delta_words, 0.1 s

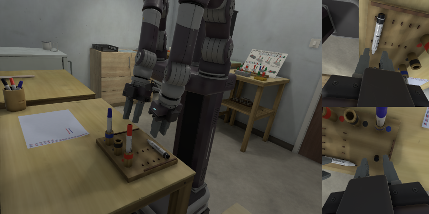R -81 315 701, -16 95 -26, -86 0 51, 34. L 25 324 627, -15 97 21, -80 1 -60, 28. Base. Camera 1155, 4 35 94, 99 -10 0

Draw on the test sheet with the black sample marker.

R down 15 away 1 tipaway 0 L down 16 away 2 tipaway 0 B500500500
